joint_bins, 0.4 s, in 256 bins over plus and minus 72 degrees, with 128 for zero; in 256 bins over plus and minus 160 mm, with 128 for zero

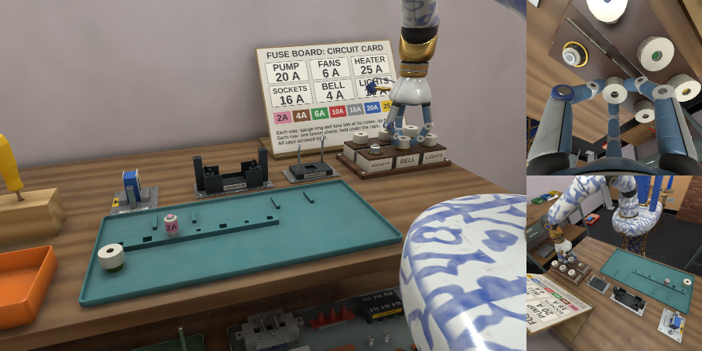R joints -13 59 -46 81 46 61 34, 591 -133 77, -1 2 -100, 22 -98 -2, 31, tips 0 -23 146, 21 12 146, -21 11 146. Torso joints 580. Base. Camera -110 384 371, 88 -21 -43, -24 -97 -4

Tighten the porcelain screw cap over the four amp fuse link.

121 135 113 128 142 135 205 29 128 128 128 128 129 128 128 128 128 127 128 128 128
